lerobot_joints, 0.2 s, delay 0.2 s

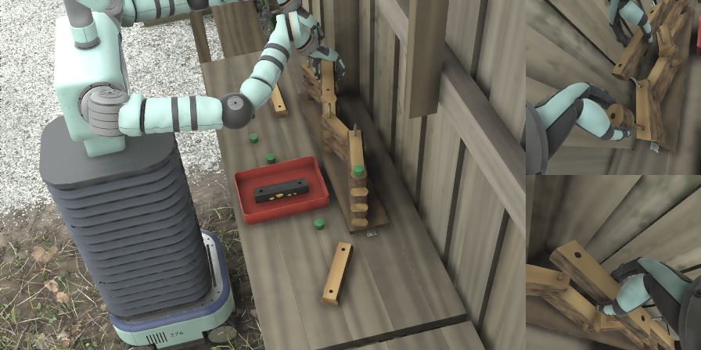R joints 80 26 -48 69 73 -109 96, 642 -80 226, -1 1 -100, 97 -25 -1, 38, tips 13 12 105, 20 63 105, 6 63 105. L joints 74 35 -42 72 89 -85 32, 630 93 227, 0 0 -100, -82 58 0, 33, tips 13 -12 105, 20 -58 106, 6 -58 105. Torso joints 298. Base. Camera 285 -1520 1372, 6 70 -72, 97 -20 -11
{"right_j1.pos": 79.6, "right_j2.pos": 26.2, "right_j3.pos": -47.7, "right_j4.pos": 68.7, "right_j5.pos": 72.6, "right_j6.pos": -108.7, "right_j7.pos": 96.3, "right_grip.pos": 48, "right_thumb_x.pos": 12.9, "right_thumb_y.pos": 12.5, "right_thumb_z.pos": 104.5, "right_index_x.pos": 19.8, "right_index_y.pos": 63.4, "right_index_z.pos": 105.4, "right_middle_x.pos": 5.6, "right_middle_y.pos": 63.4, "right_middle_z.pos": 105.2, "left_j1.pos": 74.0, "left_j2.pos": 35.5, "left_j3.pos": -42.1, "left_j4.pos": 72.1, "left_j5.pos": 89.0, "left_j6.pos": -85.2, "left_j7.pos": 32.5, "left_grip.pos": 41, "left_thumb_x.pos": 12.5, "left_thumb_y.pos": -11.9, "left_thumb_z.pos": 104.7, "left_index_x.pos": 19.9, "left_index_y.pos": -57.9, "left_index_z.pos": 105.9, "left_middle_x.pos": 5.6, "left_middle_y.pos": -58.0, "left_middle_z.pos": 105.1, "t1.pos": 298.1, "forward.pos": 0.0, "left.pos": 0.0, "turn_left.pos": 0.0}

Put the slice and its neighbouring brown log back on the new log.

{"right_j1.pos": 77.2, "right_j2.pos": 25.8, "right_j3.pos": -48.8, "right_j4.pos": 68.9, "right_j5.pos": 69.7, "right_j6.pos": -105.7, "right_j7.pos": 95.9, "right_grip.pos": 30, "right_thumb_x.pos": 13.9, "right_thumb_y.pos": 29.9, "right_thumb_z.pos": 101.5, "right_index_x.pos": 18.9, "right_index_y.pos": 53.8, "right_index_z.pos": 103.6, "right_middle_x.pos": 5.2, "right_middle_y.pos": 53.8, "right_middle_z.pos": 102.4, "left_j1.pos": 71.3, "left_j2.pos": 34.8, "left_j3.pos": -42.7, "left_j4.pos": 72.3, "left_j5.pos": 86.2, "left_j6.pos": -82.3, "left_j7.pos": 31.2, "left_grip.pos": 23, "left_thumb_x.pos": 13.4, "left_thumb_y.pos": -26.1, "left_thumb_z.pos": 102.7, "left_index_x.pos": 19.1, "left_index_y.pos": -52.6, "left_index_z.pos": 104.7, "left_middle_x.pos": 5.3, "left_middle_y.pos": -50.7, "left_middle_z.pos": 102.8, "t1.pos": 298.2, "forward.pos": 0.1, "left.pos": 0.0, "turn_left.pos": 0.0}
